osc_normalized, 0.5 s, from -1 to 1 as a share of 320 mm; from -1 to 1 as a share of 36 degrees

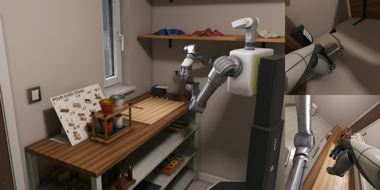R 475 112 1124, 13 0 -99, -22 98 -3, 34, tips 14 25 134, 26 76 136, 7 76 135, -11 43 71. L 678 -253 1000, 27 -95 16, -96 -28 -7, 0, tips 19 -53 129, 25 -77 134, 5 -57 135, -11 -62 131. Base. Camera -778 1705 1564, 71 -65 -27, -68 -73 -1

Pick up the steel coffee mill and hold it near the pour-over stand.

[0.000, 0.000, 0.000, 0.000, 0.000, 0.000, 0.34, 0.000, 0.000, 0.000, 0.000, 0.000, 0.000, 0.000, 0.000, 0.000, 0.000, 0.000, 0.000, 0.000, 0.000, 0.000, 0.000, 0.000, 0.000, 0.21, 0.018, -0.040, -0.022, 0.006, -0.171, -0.079, -0.002, -0.274, -0.093, -0.024, -0.256, -0.085, 0.000, 0.000, 0.000]
